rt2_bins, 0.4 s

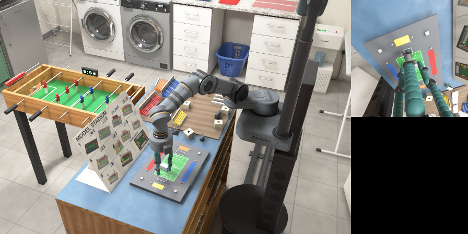R 400 494 80, -1 -1 -100, 94 35 -2, 47. Base. Camera -76 1466 1173, 31 -74 -60, -92 -40 1

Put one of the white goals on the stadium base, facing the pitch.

0 124 147 111 128 128 149 181 128 128 128
